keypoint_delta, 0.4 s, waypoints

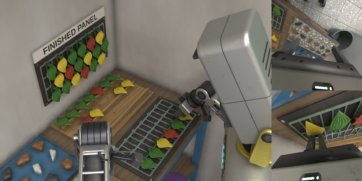R 169 1015 986, -39 86 31, -63 0 -78, 12. L -86 742 453, 0 100 0, -23 0 -97, 110. Base. Camera 1042, 0 67 74, 100 1 0

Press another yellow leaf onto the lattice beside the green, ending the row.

R499498501510500512490500488 L500500500 B500500500
